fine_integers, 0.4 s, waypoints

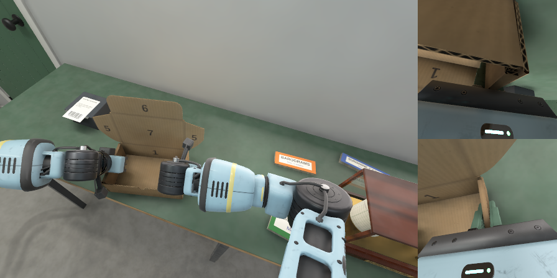R 459 -156 893, 56 -6 -82, -5 -100 4, 11. L 479 73 882, 54 -4 -84, 8 100 0, 10. Base. Camera 138 -201 1500, 59 -4 -80, 2 -100 6
45882,-15619,89310,29474,-481,9102,1099,47903,7336,88191,977,25692,-302,965,0,0,0

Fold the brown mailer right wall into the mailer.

45889,-16019,87110,29292,-375,9047,859,47971,7383,87345,1010,25505,-228,904,19,-34,0
